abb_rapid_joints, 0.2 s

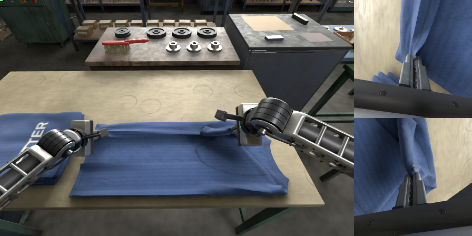R joints 35 47 -54 119 -150 83 -32, 451 -194 908, 49 0 -87, 87 -1 49, 3. L joints 5 45 -26 104 -162 51 -53, 488 300 833, 68 -1 -73, -73 0 -68, 3. Torso joints 476. Base. Head 0 49. Camera 118 0 1346, 66 0 -75, 0 -100 0
T_ROB_R: MoveAbsJ [34.9,46.6,-54.1,119.0,-149.7,82.8,-31.7], vmax, fine, tool0;
T_ROB_R: g_MoveTo 3.1;
T_ROB_L: MoveAbsJ [5.1,44.6,-25.7,104.0,-161.8,50.7,-53.1], vmax, fine, tool0;
T_ROB_L: g_MoveTo 2.6;
Set_torso [475.9];
Set_base [0.0,0.0,0.0];
Set_head [0.0,48.7];

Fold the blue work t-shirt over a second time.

T_ROB_R: MoveAbsJ [31.2,48.1,-55.4,121.5,-152.9,81.2,-29.3], vmax, fine, tool0;
T_ROB_R: g_MoveTo 0.0;
T_ROB_L: MoveAbsJ [3.0,43.8,-23.8,104.6,-162.8,50.0,-53.9], vmax, fine, tool0;
T_ROB_L: g_MoveTo 0.0;
Set_base [-0.2,0.0,0.0];
